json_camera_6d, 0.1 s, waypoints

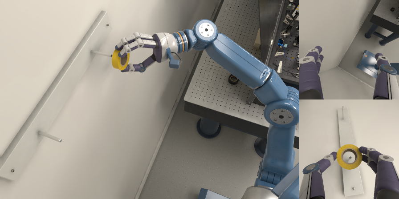R -68 -109 679, -93 32 -17, -3 -54 -84, 54, tips 0 -37 145, 12 32 146, -12 37 147. L -156 446 720, 4 -16 99, 99 -10 -5, 126, tips 0 75 145, 12 -74 147, -12 -74 147. Camera 1304, -10 -47 -88
{"right": {"position": [-0.068, -0.109, 0.679], "rotation": [0.360, 0.777, -0.516, -0.034, -0.542, -0.840], "gripper": 0.054, "thumb": [0.000, -0.037, 0.145], "index": [0.012, 0.032, 0.146], "middle": [-0.012, 0.037, 0.147]}, "left": {"position": [-0.156, 0.446, 0.720], "rotation": [-0.105, -0.983, -0.151, 0.994, -0.098, -0.052], "gripper": 0.126, "thumb": [0.000, 0.075, 0.145], "index": [0.012, -0.074, 0.147], "middle": [-0.012, -0.074, 0.147]}}

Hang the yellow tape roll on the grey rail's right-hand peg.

{"right": {"position": [-0.068, -0.110, 0.679], "rotation": [0.359, 0.778, -0.516, -0.034, -0.541, -0.840], "gripper": 0.039, "thumb": [0.000, -0.033, 0.145], "index": [0.012, 0.033, 0.146], "middle": [-0.012, 0.032, 0.146]}, "left": {"position": [-0.157, 0.446, 0.720], "rotation": [-0.106, -0.983, -0.152, 0.994, -0.100, -0.050], "gripper": 0.126, "thumb": [0.000, 0.075, 0.145], "index": [0.012, -0.074, 0.147], "middle": [-0.012, -0.074, 0.147]}}
